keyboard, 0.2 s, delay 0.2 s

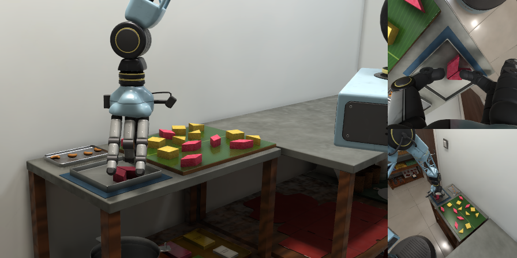R -138 340 1057, 0 100 -3, 1 -3 -100, 30, tips 0 -28 158, 30 119 162, 0 26 160, -30 121 160. Camera 1174, 1 24 97, 100 -2 0

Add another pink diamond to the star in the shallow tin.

> d39 r1 w22 q5 x1
